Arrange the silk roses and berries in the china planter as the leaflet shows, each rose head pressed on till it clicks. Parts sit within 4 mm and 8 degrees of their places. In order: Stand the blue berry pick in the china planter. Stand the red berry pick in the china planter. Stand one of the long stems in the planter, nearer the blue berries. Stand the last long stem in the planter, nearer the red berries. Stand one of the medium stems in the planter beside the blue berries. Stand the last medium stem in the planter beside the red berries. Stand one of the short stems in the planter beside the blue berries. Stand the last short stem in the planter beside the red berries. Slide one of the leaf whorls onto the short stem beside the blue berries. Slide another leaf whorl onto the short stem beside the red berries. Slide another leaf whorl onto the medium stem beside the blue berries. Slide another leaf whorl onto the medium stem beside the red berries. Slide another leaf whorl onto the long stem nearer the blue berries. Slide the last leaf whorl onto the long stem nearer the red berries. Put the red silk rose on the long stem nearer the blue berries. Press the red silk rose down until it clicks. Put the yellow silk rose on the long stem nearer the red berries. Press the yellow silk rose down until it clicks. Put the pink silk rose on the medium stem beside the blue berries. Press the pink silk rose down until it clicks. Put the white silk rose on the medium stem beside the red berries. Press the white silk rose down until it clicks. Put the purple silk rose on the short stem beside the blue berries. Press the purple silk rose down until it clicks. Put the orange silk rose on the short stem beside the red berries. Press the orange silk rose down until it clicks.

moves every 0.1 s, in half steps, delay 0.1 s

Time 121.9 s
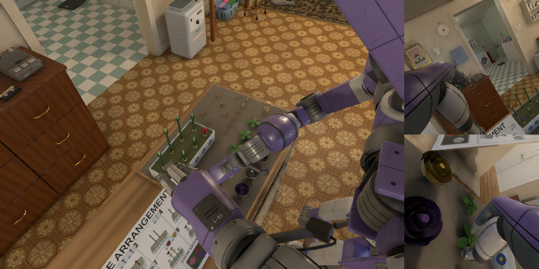C552 R501718373477591535416500446015t515526624i515568625m506543573r490540566e590675417 L494600300477588542560547436096t515512623i521394624m504394625r487393622e570605223

Rt500504499m500500498r500500497
R500496500t500503500i500497499m500500498
R500480500m500500498
R498458501
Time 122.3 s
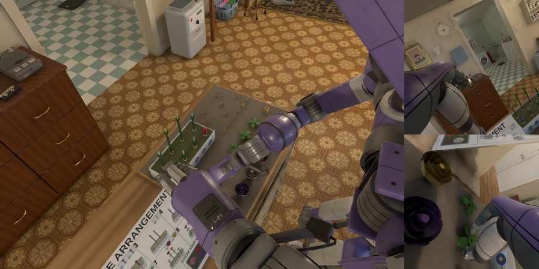C552 R502717373477591535416500446014t515527624i515568625m506543571r490540563e590675417 L494600300477588542560547436096t515512623i521394624m504394625r487393622e570605223

R489432505501506502500
R475414510502512499500
R459404515502518499500
R445402522500522500500 L499500498
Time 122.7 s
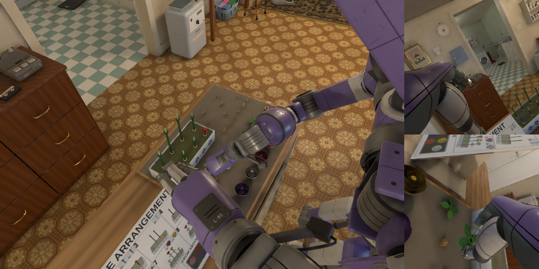C552 R497700375480590537412500452014t515527625i515568625m506543570r490540563e582671417 L494600300477588542560547436096t515512623i521394624m504394625r487393622e570605223

R433418530500526500500
R420432539500528500500e432450480
R415454546500526500500
R418474546500522500500
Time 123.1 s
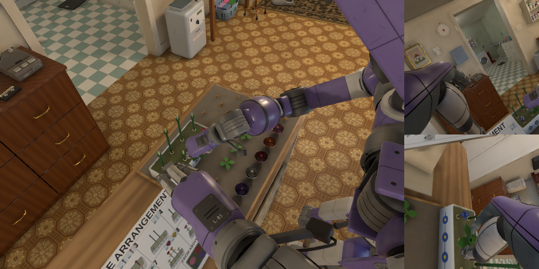C552 R483686382487591540405500468014t515527625i515568625m506543570r490540563e572664414 L494600300477588542560547436096t515512623i521394624m504394625r487393622e570605223

R437502535501516502500
R462522522501510502500
R484526509
R495518503
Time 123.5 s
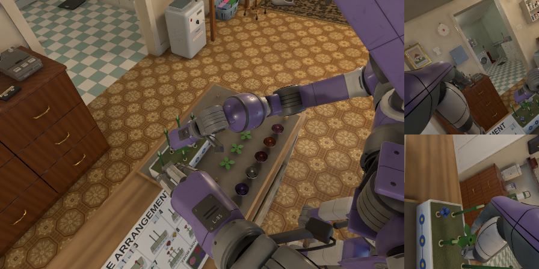C552 R472688388491591541402501478014t515527625i515568625m506543570r490540563e564657409 L494600300477588542560547436096t515512623i521394624m504394625r487393622e570605223

R500512500
hold
hold
hold
R503506500497500500500
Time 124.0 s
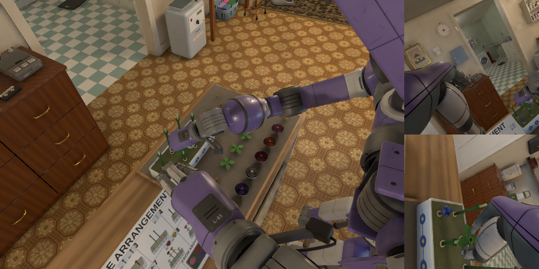C552 R472689388491591541402500478014t515527625i515568625m506543570r490540563e564658409 L494600300477588542560547436096t515512623i521394624m504394625r487393622e570605223

R503514500496500498500
R501516502
R500516500
R500518500
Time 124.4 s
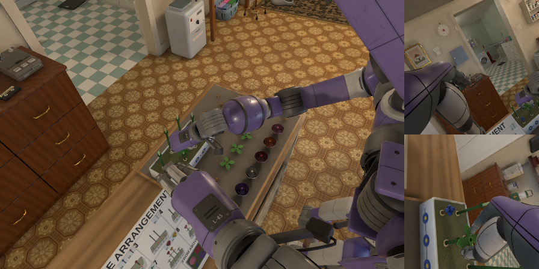C552 R472692388492591540402501478014t515527625i515568625m506543570r490540563e565659409 L494600300477588542560547436096t515512623i521394624m504394625r487393622e570605223

R500520500
R500520500
R500518500
hold
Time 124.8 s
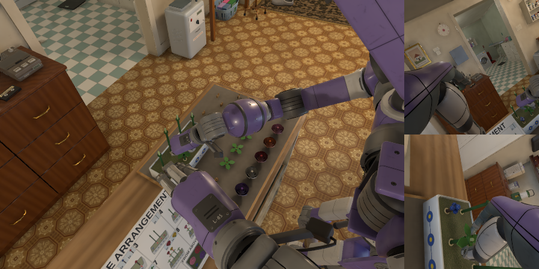C552 R472696388492591540402501478014t515527625i515568625m506543570r490540563e566660408 L494600300477588542560547436096t515512623i521394624m504394625r487393622e570605223

R500504500
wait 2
R500498500t500502500i500499500
Rt499500500i500499500
R500498500t500499500i500501500
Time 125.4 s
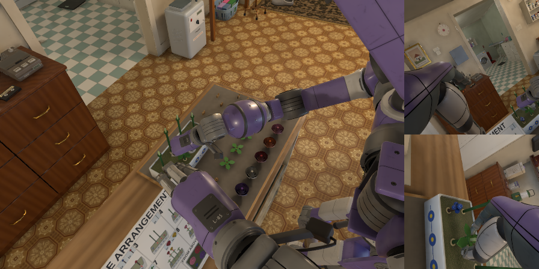C552 R472697388492591540402501478014t515527625i515568625m506543570r490540563e566661408 L494600300477588542560547436096t515512623i521394624m504394625r487393622e570605223

R500496500t500498500i500502500
R500478500t500497500i500503500
R506460501498502501500t500497500i500503500
R530452504497508500500t500491500i500508500m500500502r500500501
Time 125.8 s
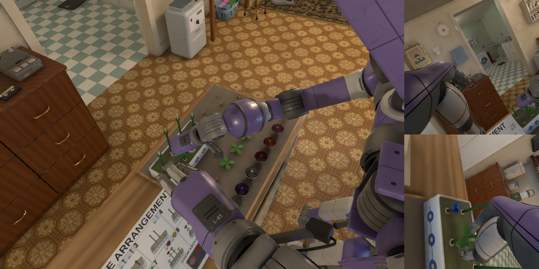C552 R472695388492591540402501478017t515525625i515570625m506543570r490540563e566660408 L494600300477588542560547436096t515512623i521394624m504394625r487393622e570605223

R557458508497514500500t501490500i500509500r500500502
R581474514496520501500i500507500m500500503e539524534
R594494519493524500500t500496500r500500502
R597514527492528499500m500500502
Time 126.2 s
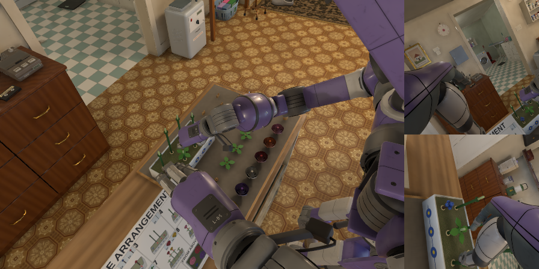C552 R485686390495593538401499489031t515515625i515579625m506543573r490540565e573665415 L494600300477588542560547436096t515512623i521394624m504394625r487393622e570605223

R592528533493528497500
R585540537493528497500
R584548543493530497500
R581552545493530500500
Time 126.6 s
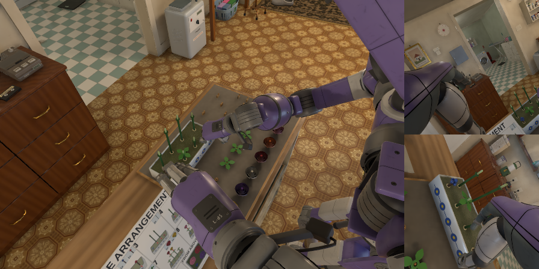C552 R502691396501594533400499506032t515514625i515579625m506543574r490540566e584671419 L494600300477588542560547436096t515512623i521394624m504394625r487393622e570605223

R574554543494526499500
R561562535494522499500
R550566529496518498500e560514512
R529558516497510500500
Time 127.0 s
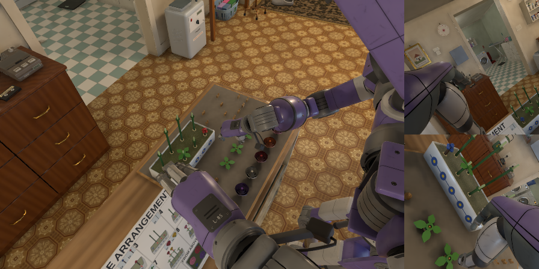C552 R518703405507596527403500526032t515514625i515579625m506543574r490540566e601677422 L494600300477588542560547436096t515512623i521394624m504394625r487393622e570605223

R512550506
R503530500
hold
hold
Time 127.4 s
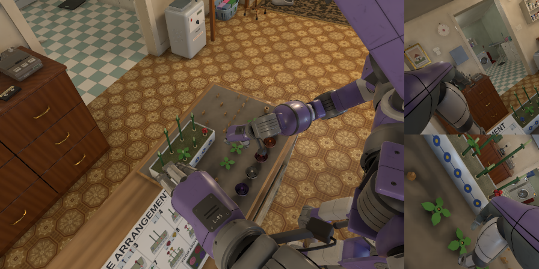C552 R522713407508596526405500530032t515514625i515579625m506543574r490540566e607679423 L494600300477588542560547436096t515512623i521394624m504394625r487393622e570605223

hold
R500514500t500506500i500495500
R501526502t500512500i500489500
R501526502t500512500i500488500
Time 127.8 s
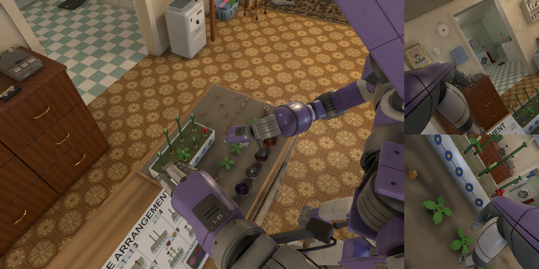C552 R522715407508596526405500530029t515516625i515577625m506543574r490540566e608679423 L494600300477588542560547436096t515512623i521394624m504394625r487393622e570605223

R500520500t500504499i500497500m500500499
Rt500504499i500497499m500500498r500500498
Rt500500499i500499500m500501500r500500501
Rt500503500i500496500m500500499r500500499
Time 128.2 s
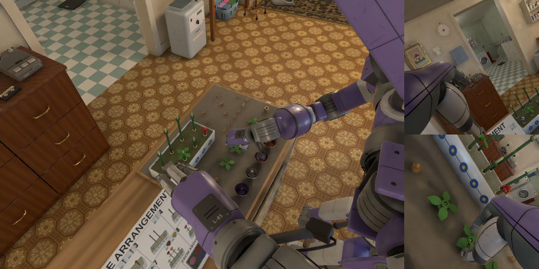C552 R522718407508596526405500530015t515526624i516569625m506544573r490540565e609680422 L494600300477588542560547436096t515512623i521394624m504394625r487393622e570605223

Rt500502500i500497500m500500499r500500499
Rm500500498r500500498
Rt500503499i500497499m500500498r500501498
hold
R500498500
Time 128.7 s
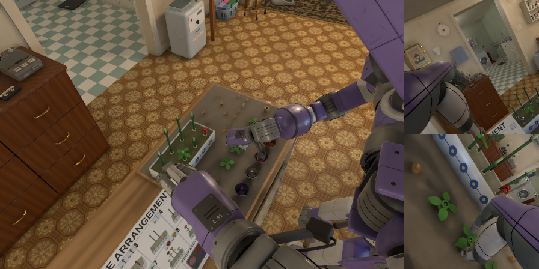C552 R522718407508596526405500530014t515526624i515567625m506544571r490541563e609680422 L494600300477588542560547436096t515512623i521394624m504394625r487393622e570605223

R500484500t500503500r500500499
R497464500
R487440495502496499500
R474424487502490499500e455482510
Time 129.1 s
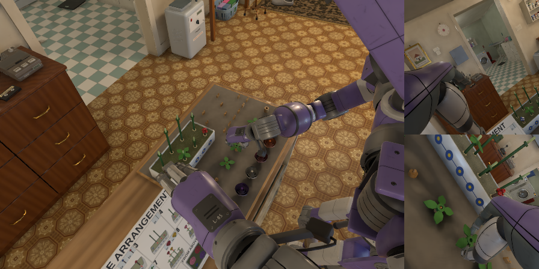C552 R522713407508596526404500529014t515526624i515567625m506544571r490541562e608679422 L494600300477588542560547436096t515512623i521394624m504394625r487393622e570605223

R455420478500480500500
R440424471500472500500
R428426470500468500500
R422430477500468500500
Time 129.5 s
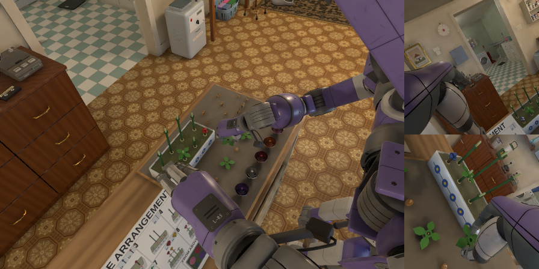C552 R509695401503596528401500511014t515526624i515567625m506544571r490541562e592673423 L494600300477588542560547436096t515512623i521394624m504394625r487393622e570604223

R416444489500468500500
R409456503500468500500
R408468516498470501500
R415482521498472501500
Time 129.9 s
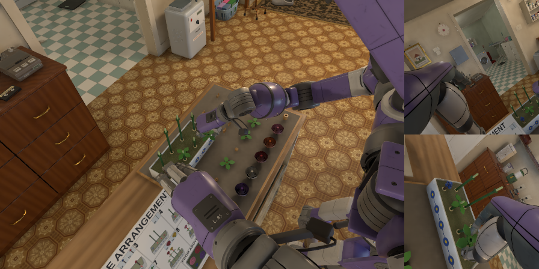C552 R490685401497596528401501488014t515526624i515567625m506544571r490541562e578664423 L494600300477588542560547436096t515512623i521394624m504394625r487393622e570604223

R439506518498482501500
R466524512500490503500
R486528508
R497520502
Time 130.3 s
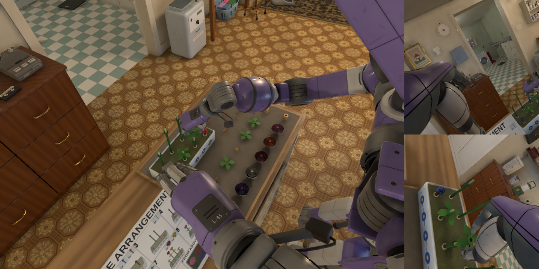C552 R481687403494596527402500478014t515526624i515567625m506544571r490541562e574660422 L494600300477588542560547436096t515512623i521394624m504394625r487393622e570604223

R500510500
hold
hold
hold
R501510502499500498500
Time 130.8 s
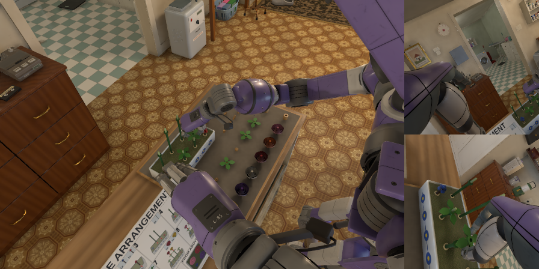C552 R481689403494596527402500478014t515526624i515567625m506544571r490541562e575661422 L494600300477588542560547436096t515512623i521394624m504394625r487393622e570604223

R501516502498500497500
R501518502
R500516500
R500518500
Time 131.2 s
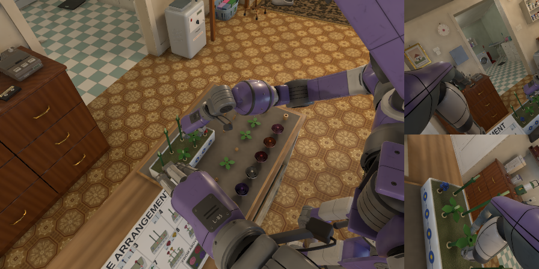C552 R482692404495596526402501478014t515526624i515567625m506544571r490541562e575662422 L494600300477588542560547436096t515512623i521394624m504394625r487393622e570604223

R500518500
R500520500
R500518500
R500512500
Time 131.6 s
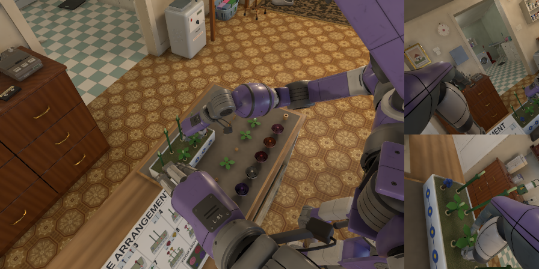C552 R482696404495596526402501478014t515526624i515567625m506544571r490541562e576663421 L494600300477588542560547436096t515512623i521394624m504394625r487393622e570604223

R500504500
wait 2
R500498500t500501500i500499500
Rt500499500i500499500
R500498500i500501500
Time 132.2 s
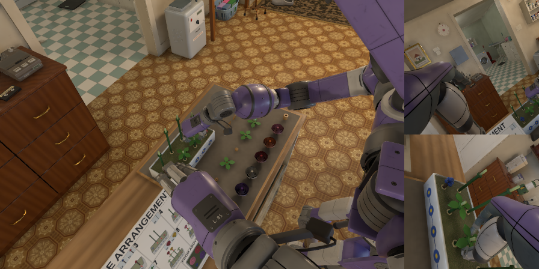C552 R481697404495596526402501478014t515526625i515567625m506544571r490541562e576664421 L494600300477588542560547436096t515512623i521394624m504394625r487393622e570604223

R500496500t500498500i500502500
R500476500t500498500i500503500
R503456493t500497500i500503500
R515452465t500491500i500509500m500500501r500500501
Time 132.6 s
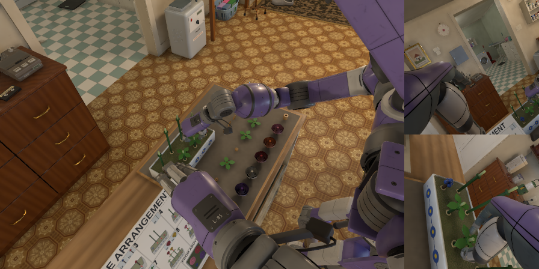C552 R482695404495596526402501478017t515524625i515569625m506544571r490541562e576663421 L494600300477588542560547436096t515512623i521394624m504394625r487393622e570604223

R527458432t501491500i500509500m500500502r500499503e490500490
R534480410499500498500m500500503
R531502399497500500500t500496500
R525528397r500500501
